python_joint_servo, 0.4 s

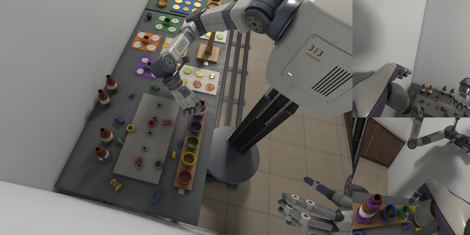R joints -20 49 11 121 99 -82 -73, 306 -257 157, 0 24 -97, 1 97 24, 11, tips 15 29 124, 15 65 125, 6 43 74, -10 40 66, -21 39 60. L joints 15 24 8 131 85 -75 24, 424 113 414, -9 -85 -52, -85 34 -41, 96, tips 15 11 123, 21 -104 125, 4 -104 125, -13 -105 122, -28 -103 103. Torso joints 852. Base. Camera 662 -72 860, -37 -27 -89, -67 74 5
right.servo_j([-0.355, 0.861, 0.183, 2.118, 1.728, -1.426, -1.267])
right.gripper.move(0.011)
right.move_thumb(0.015, 0.029, 0.124)
right.move_index(0.015, 0.065, 0.125)
right.move_middle(0.006, 0.043, 0.074)
right.move_ring(-0.010, 0.040, 0.066)
right.move_little(-0.021, 0.039, 0.060)
left.servo_j([0.259, 0.425, 0.143, 2.293, 1.490, -1.304, 0.417])
left.gripper.move(0.096)
left.move_thumb(0.015, 0.011, 0.123)
left.move_index(0.021, -0.104, 0.125)
left.move_middle(0.004, -0.104, 0.125)
left.move_ring(-0.013, -0.105, 0.122)
left.move_little(-0.028, -0.103, 0.103)
torso.move(0.852)
base.move(0.000, 0.000, 0.000)

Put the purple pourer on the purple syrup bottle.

right.servo_j([-0.145, 0.710, 0.041, 1.731, 1.842, -1.557, -2.012])
right.move_thumb(0.015, 0.028, 0.125)
right.move_middle(0.006, 0.044, 0.075)
left.move_index(0.021, -0.103, 0.125)
left.move_middle(0.004, -0.105, 0.125)
